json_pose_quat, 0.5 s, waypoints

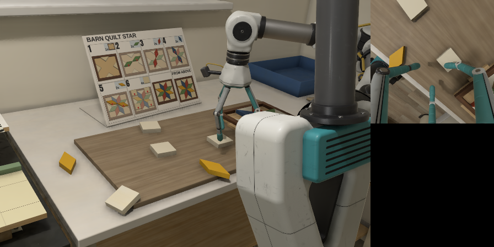R 492 -223 858, -1 -1 -100, 29 -96 1, 70, tips 0 -42 199, 36 21 199, -36 21 199. Base. Camera -221 446 1316, 74 -53 -41, -56 -83 7
{"arm": {"position": [0.492, -0.223, 0.858], "rotation": [0.004, 0.989, 0.146, -0.005], "gripper": 0.070, "thumb": [0.000, -0.042, 0.199], "index": [0.036, 0.021, 0.199], "middle": [-0.036, 0.021, 0.199]}, "base": [0.000, 0.000, 0.000]}

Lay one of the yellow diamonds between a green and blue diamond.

{"arm": {"position": [0.429, -0.131, 0.840], "rotation": [0.002, 0.994, 0.114, -0.002], "gripper": 0.071}}
